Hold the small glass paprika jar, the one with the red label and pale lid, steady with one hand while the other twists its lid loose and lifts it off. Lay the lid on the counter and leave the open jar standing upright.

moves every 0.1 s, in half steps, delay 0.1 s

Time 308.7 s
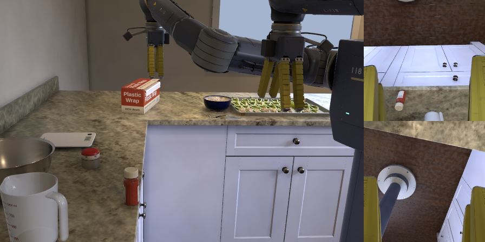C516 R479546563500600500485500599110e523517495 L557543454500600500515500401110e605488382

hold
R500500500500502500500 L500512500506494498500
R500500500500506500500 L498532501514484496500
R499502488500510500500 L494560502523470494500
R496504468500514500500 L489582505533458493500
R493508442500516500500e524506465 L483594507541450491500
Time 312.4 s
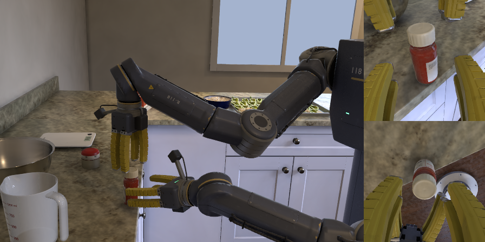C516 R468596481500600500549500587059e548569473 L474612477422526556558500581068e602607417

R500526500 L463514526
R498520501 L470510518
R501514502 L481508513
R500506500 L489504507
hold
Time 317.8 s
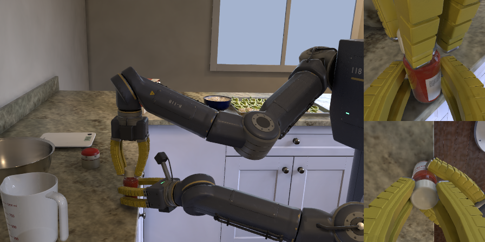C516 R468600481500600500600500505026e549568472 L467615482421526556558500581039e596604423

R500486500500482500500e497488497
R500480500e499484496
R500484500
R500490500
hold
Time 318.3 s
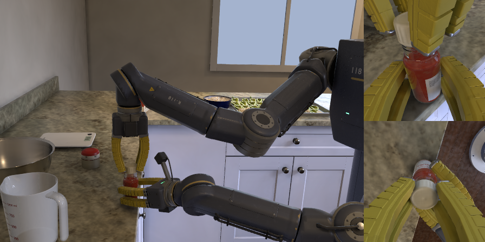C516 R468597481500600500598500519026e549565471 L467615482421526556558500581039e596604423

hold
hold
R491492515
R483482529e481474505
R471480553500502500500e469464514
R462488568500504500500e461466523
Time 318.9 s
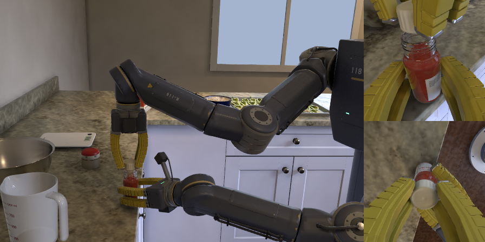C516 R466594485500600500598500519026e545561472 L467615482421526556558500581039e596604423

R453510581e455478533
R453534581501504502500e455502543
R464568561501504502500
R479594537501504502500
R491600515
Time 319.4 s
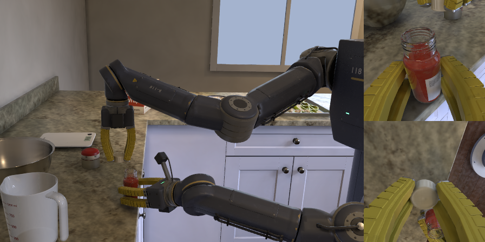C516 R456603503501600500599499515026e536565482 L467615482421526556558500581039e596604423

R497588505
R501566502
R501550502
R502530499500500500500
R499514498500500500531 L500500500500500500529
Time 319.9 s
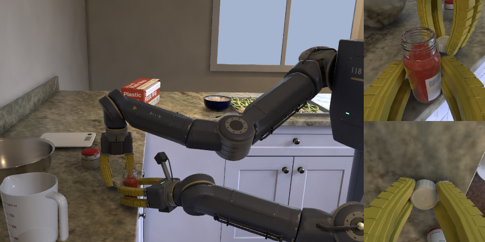C516 R455621505500600500599500515026e538576486 L467615482421526556558500581039e596604423

R499504498
hold
hold
hold
hold
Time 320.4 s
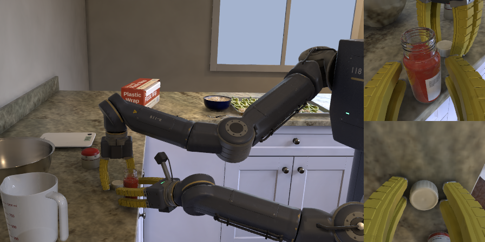C516 R455622504500600500599500515055e538576486 L467614482421526556558500581067e596604423

hold
hold
R500480500500506500500 L518494489
R502456499500512500500 L537488474
R506424500500518500500 L557476458
R514408505500524500540 L570464451500500500540
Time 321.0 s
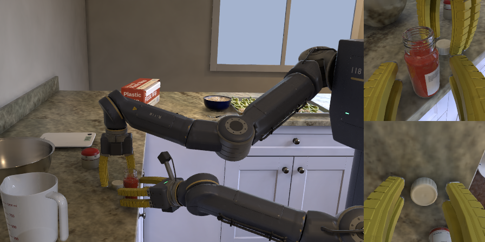C516 R455616504500600500600500509055e538572484 L472613478421526556558500582067e602607417

R525402510502526499540 L575450449500500500540
R538406511502526499540 L570442453500502500540
R538422513501522498540 L558446460500502500540
R534442512499518498540e515442469 L544456470500502500539
R520468507499510498534e509460481 L525476483
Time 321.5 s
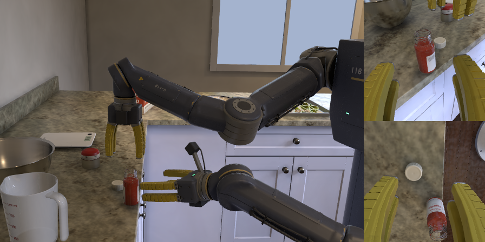C516 R463594507500600500599500488082e540556475 L489600466421526556558501582088e613608401

Re504482491
hold
hold
hold
hold
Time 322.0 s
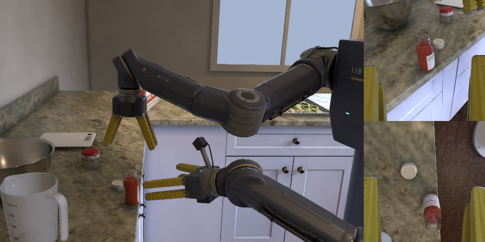C516 R465591507500600500599500485110e541554474 L491598465421526556558501581110e613608400

hold
hold
hold
hold
hold
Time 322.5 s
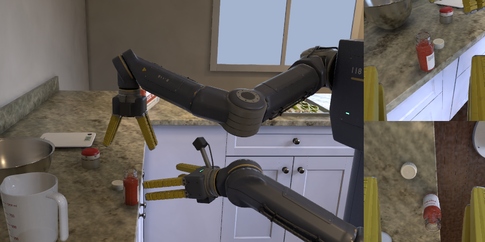C516 R465591507500600500599500485110e541554474 L491598465422526556558501581110e613608400

hold
hold
hold
hold
hold
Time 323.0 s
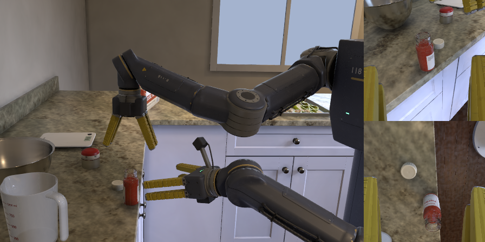C516 R465591507500600500599500485110e541554474 L491598465422526556558501581110e613608400

done
